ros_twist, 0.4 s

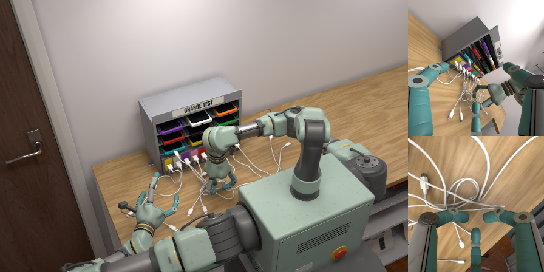R 453 26 41, 0 0 -100, -100 -4 0, 27, tips 0 -22 133, 19 11 133, -19 11 133. L 445 244 149, 82 -58 0, 0 0 100, 110, tips 0 63 147, 55 -32 147, -55 -31 146. Base. Camera -544 495 1253, 69 -30 -66, -42 -91 -3

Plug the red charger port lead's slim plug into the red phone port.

right_twist: {linear: {x: -0.002, y: -0.003, z: -0.073}, angular: {x: 0.00, y: 0.00, z: 0.00}}
right_gripper: {position: 0.018}
right_thumb: {thumb_x: 0.000, thumb_y: 0.011, thumb_z: -0.003}
right_index: {index_x: -0.013, index_y: -0.006, index_z: -0.005}
right_middle: {middle_x: 0.014, middle_y: -0.008, middle_z: -0.005}
left_twist: {linear: {x: 0.000, y: 0.000, z: 0.000}, angular: {x: 0.00, y: 0.00, z: 0.00}}
left_gripper: {position: 0.110}
left_thumb: {thumb_x: 0.000, thumb_y: 0.000, thumb_z: 0.000}
left_index: {index_x: 0.000, index_y: 0.000, index_z: 0.000}
left_middle: {middle_x: 0.000, middle_y: 0.000, middle_z: 0.000}
cmd_vel: {linear: {x: 0.000, y: 0.000}, angular: {z: 0.000}}
